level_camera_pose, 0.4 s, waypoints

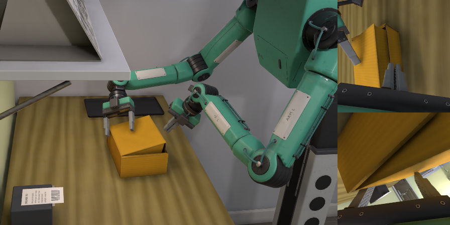R -111 765 1448, 14 57 -81, 91 -40 -12, 87. L 65 741 1450, -53 80 28, 83 56 -1, 2. Base. Camera 862, 4 42 91, 100 -9 0
R472691612514557419591460488087 L516685613447580528583556499002 B500500500

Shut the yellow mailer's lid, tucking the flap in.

R473694612515557419597478502084 L520678590455586524589541520006
